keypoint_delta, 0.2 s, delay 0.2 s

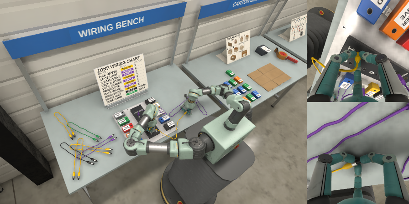R 412 1331 1000, 0 100 0, 98 0 -19, 15, tips 0 -17 132, 12 7 131, -13 8 131. L 83 1263 762, 1 100 -2, -100 1 -7, 8, tips 0 11 146, 10 -6 147, -10 -7 145. Base. Camera 1332, 7 77 63, 100 -9 0

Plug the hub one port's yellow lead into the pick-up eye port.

R500475500514500498486500503t500506496i494496496m507496495 L500508500504501499495501499t500483491i478513485m520512487 B500500500
